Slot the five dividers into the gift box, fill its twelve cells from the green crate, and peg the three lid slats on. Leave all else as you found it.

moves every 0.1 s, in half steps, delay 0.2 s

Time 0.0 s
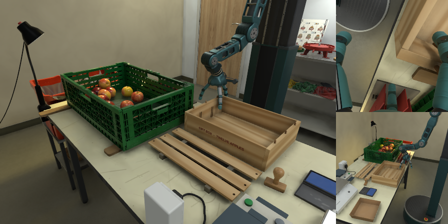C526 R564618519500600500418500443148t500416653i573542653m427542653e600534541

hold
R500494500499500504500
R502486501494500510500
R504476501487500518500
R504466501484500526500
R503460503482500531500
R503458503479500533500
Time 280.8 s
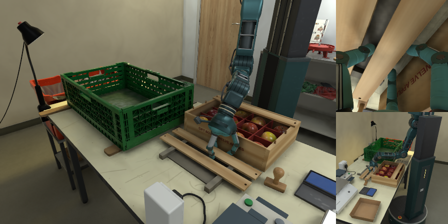C526 R548625416500600500574500567058t500458653i532518652m471517653e583563490

R500484500t500512497i495496499m508495497
R500466500m508495497
R500446500i496496499m507494497
R500432500i496496498m507494497
R500418500i496496498m507494497
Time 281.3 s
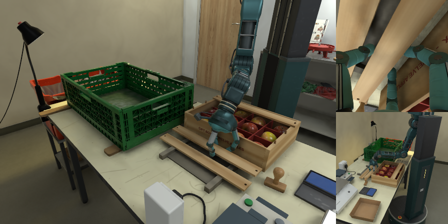C526 R548620417500600500574500567053t500458653i528516651m474515652e583563490

R498414499i496495498m507494497
R498430499i496495498m506493497
R500454500i497495498m506493497
R500478500i497495499m506493497
R500492500i497494499m505492497
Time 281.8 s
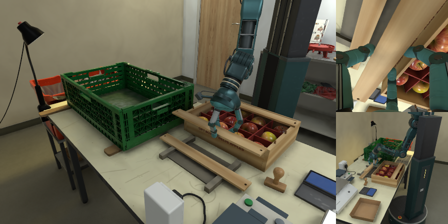C526 R548600417500600499574500567052t500458653i528516651m475515651e582563488

Ri498494499m505492498
R500500500i497494499m505492498
R502500501i498494499m505492498
R513496505i498494498m505492497
R529490513i498494498m505491497
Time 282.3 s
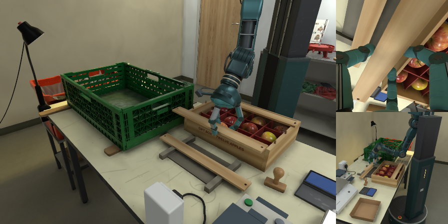C526 R548599417500600500574500567053t500458653i528516651m474515652e582562487

R551488524501502498500i498493499m504491498
R570486535i499493499m504491498
R578486549502500501500i499493499m504491498
R580488560502498501500i499493499m504491498
R572490570499498502500i499493499m504491498
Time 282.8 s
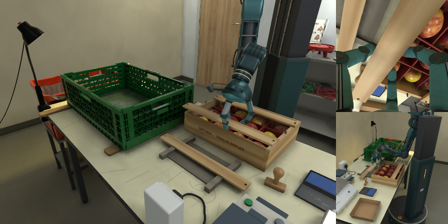C526 R560596423501600500575499566053t500458653i528516651m474515652e586564492

R565490576499498502500i499493499m504491498
R561488581499498502500i499493499m504491498
R555490581499496502500i499493499m504491498
R541514565i499493499m504491498
R528540543503498499500i499493499m504491498
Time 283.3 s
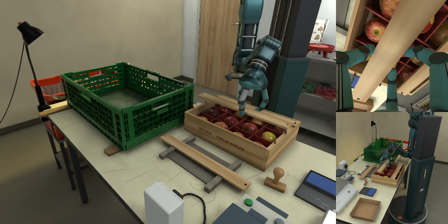C526 R579592443498600498574503568053t500458653i528516651m474515652e591566512

R513546522i499493499m504491498
R503538508i499493499m504491498
R502520501i499493499m504491498
Ri499493499m504491498
R500500500i499493499m504491497
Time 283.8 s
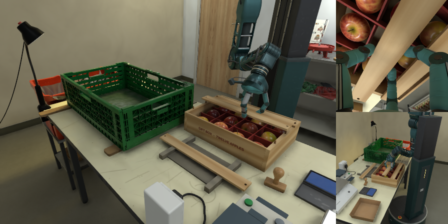C526 R584601451498600499573502569053t500458653i528516651m474515652e589565525

Ri499493499m504491497
R500502500i499493499m504491498
R501510498i499493499m503491498
R501518498i499493499m503491498
R500522500i500493499m504491498
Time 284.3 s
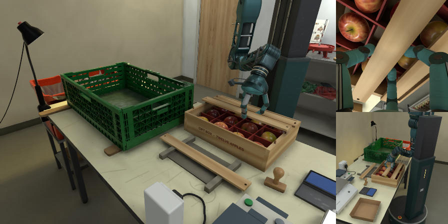C526 R585602451498600499573502569053t500458653i528516651m474515652e589565526

R500520500i500493499m504491498
R499512502t500513497i500493499m504491498
Ri499493499m504491498
R500500500i499493499m504491498
Ri500493499m504491498
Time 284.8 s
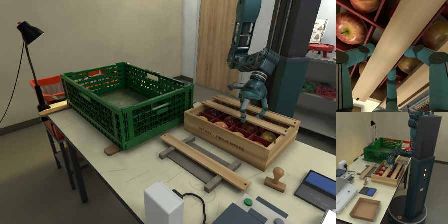C526 R585607451498600499572502569053t500458653i528516651m474515652e589565527

Rt500510498i499496499m503494498
Rt500503500i500498500m501498500
Rt500499500i501500500m499500500
Rt500499500i501501500m499501500
Rt500499500i502501500m498501500
Rt500499500i503502500m498501500
Rt500495499i507504500m493504500
Ri507504501m489506500
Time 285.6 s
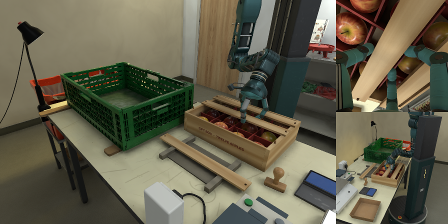C526 R585606451498600499573502569057t500455653i529517651m473516652e589565527

Rt500498500i506503501
Rt500502500
R500498500t500504500
R498486499t500504500i501501500
R497470497t500500501i503502500m498501500
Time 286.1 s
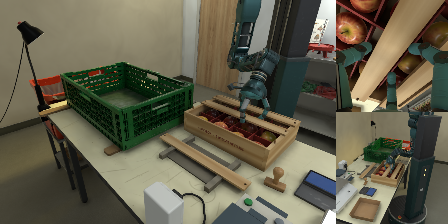C526 R585606451498600499573502569073t500452652i537522652m462522652e589565527

R493450491t500499500
R484438479499502502500
R463454456499504502500
R445476436499506502500
R434494427501506503500
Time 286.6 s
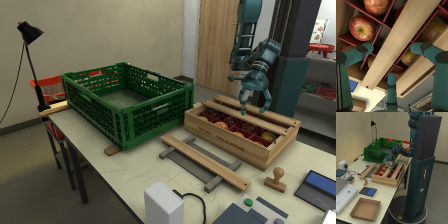C526 R583596449498600499573503568076t500453653i540523652m460523652e590566521

R432502427501504503500
R430504430
R428504432
R425506433
R424506435
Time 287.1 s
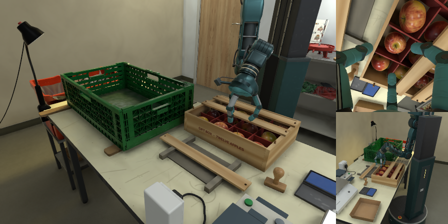C526 R563594428497600500576503565076t500453652i540523652m460523652e589566501

R424504435500498500500
R426504437501498498500
R428516442499496497500
R436532450497496497500
R461556468499498497500
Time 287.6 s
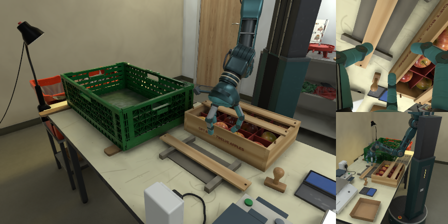C526 R542596411498600501575501566076t500453652i540523652m460523652e580560482

R486574486
R499566497
R502544501
R504522501
hold
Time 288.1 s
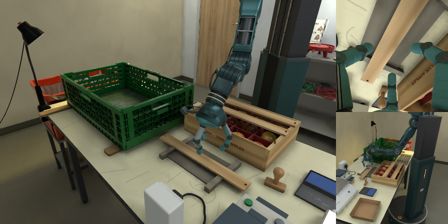C526 R534610405500600501574499567076t500453652i540523652m460523652e575557476

R502502501
hold
R500504500
R503516499500498500500
R503528499
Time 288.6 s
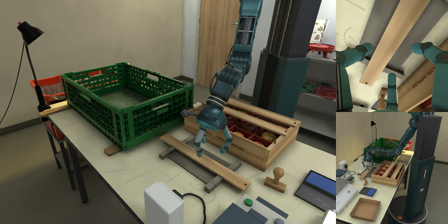C526 R534612405500600500574500567076t500453652i540523652m460523652e575557477

R505538498
R505544498
R503540499
R500532500
R500518500
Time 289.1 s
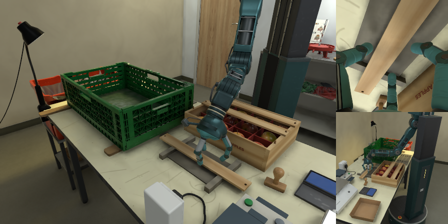C526 R535622404500600500573500568076t500453652i540523652m460523652e575557476

hold
hold
Rt500503500i498499500m502499500
Rt500505500i496498500m504498500
Rt500505500
Rt500505500i496498500m504498500
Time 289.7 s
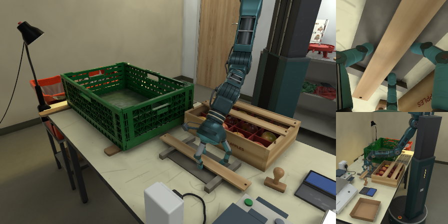C526 R535625404500600500573500568074t500455652i539523652m461523652e575557476

Rt500505500i496498500m504498500
Rt500505500i496498500m504498500
Rt500499500i496498500m504498500
Rt500499500i501500500m504498500
Rm504498500
Rt500504499i497498499m501499499
Rt500508498i491495498m506497498
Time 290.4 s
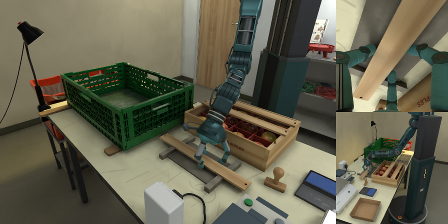C526 R535625404500600500573500568063t500458653i534520652m467519652e575557476

Rt500512497i487492497m510494497
R500498500t500512497m511493497
R500484500i492495498m509494498
R500468500i495496498m506495498
R500448500i495496498m506495498
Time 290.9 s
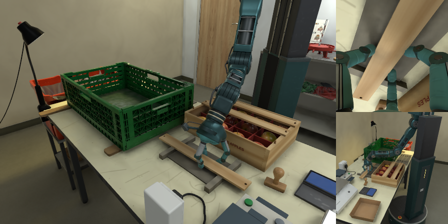C526 R535625404500600500573500568055t500459652i528516651m471517651e575557476

R500432500i495496498m505495498
R500420500i495495498m505494498
R500416500i495495498m505494498
R500430500i496495498m505494498
R500454500i496494498m505493498
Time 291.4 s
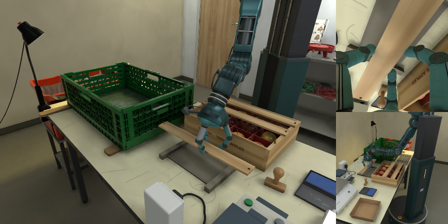C526 R535607404500600500573501568055t500459652i528516651m471517651e575557476

R500478500i496494498m504493498
Ri496494498m504492498
Ri496494498m504492498
Ri497493498m504492498
R502498501i497493498m503492498
R514496508i497493498m503492498
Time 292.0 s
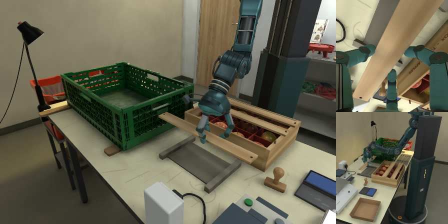C526 R535599404500600500573500568055t500459652i528516651m471517651e575556475

R533496519i498493499m503491498
R555494536i498493499m503491498
R572490553501500503500i498493499m503491498
R578484564i498493498m503491498
R581482569i498493498m503491498
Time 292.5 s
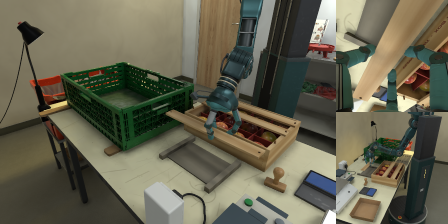C526 R544597410499600500573501568055t500459652i529517651m471517651e578559479

R577480572501500498500i498492498m502491498
R573480573499500497500i499492499m502492498
R554502566i499492499m502492498
R532528555503502499500i499492499m503492499
R516540532i499492499m503492499
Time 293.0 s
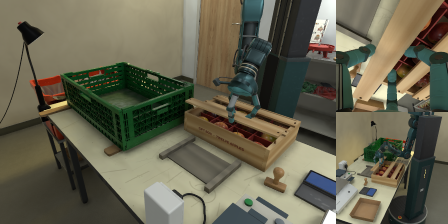C526 R565593429499600498573502568055t500459652i529517651m471517651e588565497

R505540510i499492499m503492499
R499524502i499492499m503492498
Ri499492499m503492498
R500500500i499492499m503492498
Ri499492498m503492498
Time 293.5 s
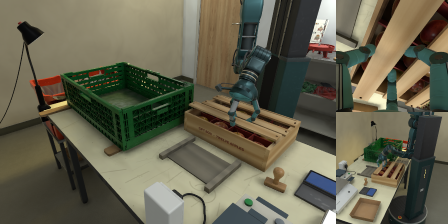C526 R568601435499600500574501567055t500459652i529517651m471517651e591566508

R500502500i499492498m503492498
R500510500i499492499m503492499
R497518501i499492499m503492499
R497522501i499492499m503492498
R499522502i499492499m503492498
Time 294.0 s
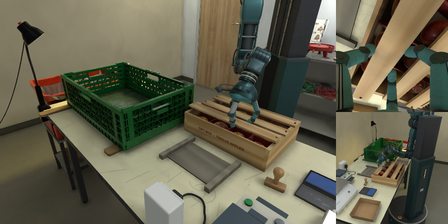C526 R568602435499600500574501567055t500459652i529517651m471517651e591566508

Ri499492499m503492498
Ri499492499m503492498
Ri499492499m503492498
Ri499492499m503492498
Rt500509498i499495499m503495499
Rt500503500i500498500m501498500
Rt500499500i501500500m499500500
Rt500499500i501501500m499501500
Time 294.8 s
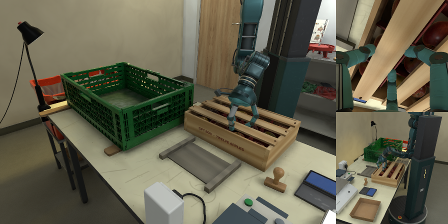C526 R568606435499600500574501567055t500459652i529517651m471517651e591566510

R500502500t500499500i502501500m498501500
Rt500499500i503502500m498501500
R500500500t500497500i504502500m496502500
Rt500497499
Ri504502500m496502500
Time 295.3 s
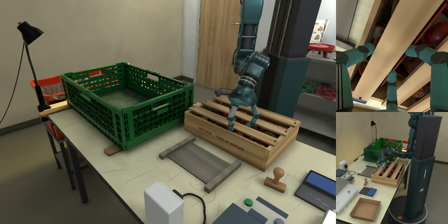C526 R568606435499600500574501567061t500456653i531518651m468518651e591566510

Rt500501500i504502501m496502501
R500498500t500502500i504502501
R498486499m497501501
R498470499t500498500i504502500m496502500
R501452503t500492500i508505500m492505500
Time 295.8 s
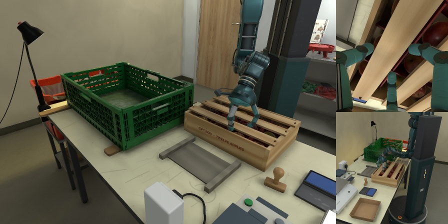C526 R568606435499600500574501567070t500455652i537521652m463521652e591566510

R503434510t500487500i513507500m488507500
R505422519m490506500
R508416529
R509420533
R509430531
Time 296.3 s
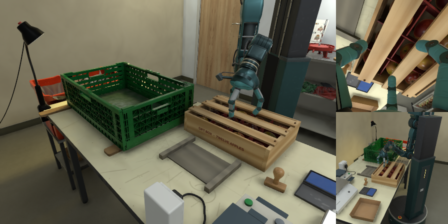C526 R569589438499600499574501567097t500443652i549528652m451528653e590566506

R509448523
R505466515
R502482507
hold
hold
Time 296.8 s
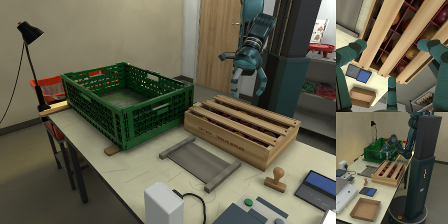C526 R571574444499600499574501567099t500442652i550529652m450529652e590566500

hold
hold
hold
hold
hold
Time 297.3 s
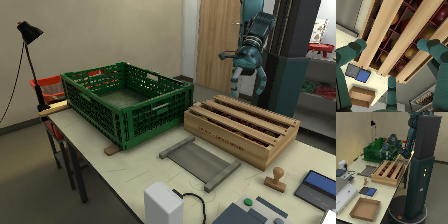C526 R571574444499600500574501567099t500442652i550529652m450529652e590566500

hold
hold
hold
hold
hold
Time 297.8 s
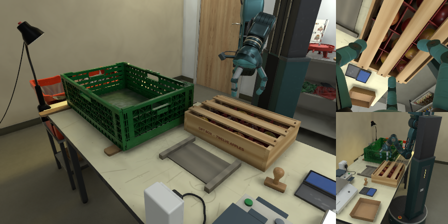C526 R571574444499600500574501567099t500442652i550529652m450529652e590566500

done
